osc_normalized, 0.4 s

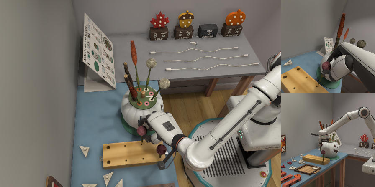R 689 117 197, 40 -31 -86, 27 -86 44, 18, tips 21 38 177, 21 91 178, 9 64 89, -14 60 80, -31 59 72. Base. Camera 763 539 1057, -8 -58 -81, -100 9 3

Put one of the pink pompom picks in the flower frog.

[-0.029, -0.027, 0.121, -0.060, -0.032, -0.027, 0.95, 0.000, 0.000, 0.000, 0.000, 0.000, 0.000, 0.000, 0.000, 0.000, 0.000, 0.000, 0.000, 0.000, 0.000, 0.000, 0.000, 0.000, 0.000]
